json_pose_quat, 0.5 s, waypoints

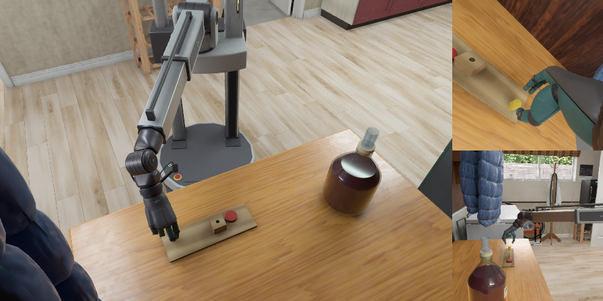R 892 -87 841, -1 1 -100, 91 41 -1, 42, tips 15 19 122, 23 76 123, 6 76 123, -8 31 78, -18 32 70. Camera 1407 59 1694, -70 3 -71, 5 100 -1
{"arm": {"position": [0.892, -0.087, 0.841], "rotation": [0.005, -0.544, -0.839, 0.000], "gripper": 0.042, "thumb": [0.015, 0.019, 0.122], "index": [0.023, 0.076, 0.123], "middle": [0.006, 0.076, 0.123], "ring": [-0.008, 0.031, 0.078], "little": [-0.018, 0.032, 0.070]}}

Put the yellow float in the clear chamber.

{"arm": {"position": [0.890, -0.087, 0.808], "gripper": 0.025, "thumb": [0.015, 0.026, 0.122], "index": [0.023, 0.065, 0.123], "middle": [0.006, 0.068, 0.123], "ring": [-0.008, 0.032, 0.077]}}
